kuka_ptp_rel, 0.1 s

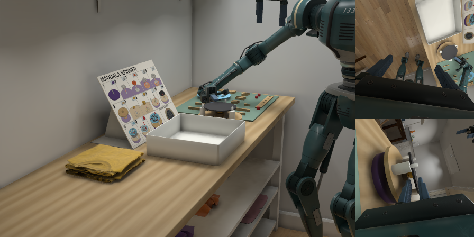R joints 24 48 -44 42 -16 87 145, 452 -346 86, 36 93 3, -1 -2 100, 18. L joints 128 9 -110 62 -51 97 -132, 507 51 477, 0 0 -100, 0 -100 0, 110. Torso joints 446. Base. Camera 1766 1499 668, -50 -82 -28, -86 52 0

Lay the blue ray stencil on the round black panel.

R: PTP_REL {A1 0.16, A2 0.05, A3 -0.01, A4 -1.07, A5 0.00, A6 1.04, A7 -0.12}
